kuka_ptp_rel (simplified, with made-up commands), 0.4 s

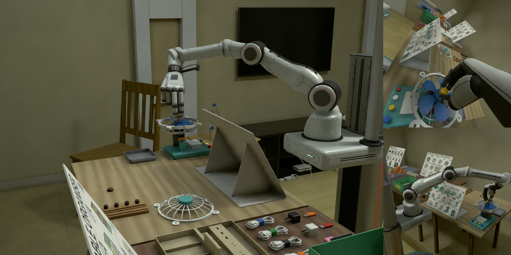R joints 47 56 44 -7 124 -159, 589 -382 211, 2 7 -100, 35 93 7, 22, tips 22 42 177, 34 85 179, 9 86 178, -14 59 84, -31 58 76. Torso joints 583. Base. Camera 1097 1403 631, -29 -92 -26, -95 31 -1

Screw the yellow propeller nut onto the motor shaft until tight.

PTP_REL {A1 0.12, A2 0.17, A3 0.00, A4 0.48, A5 -0.50, A6 -0.14}
GRIP(6.7)
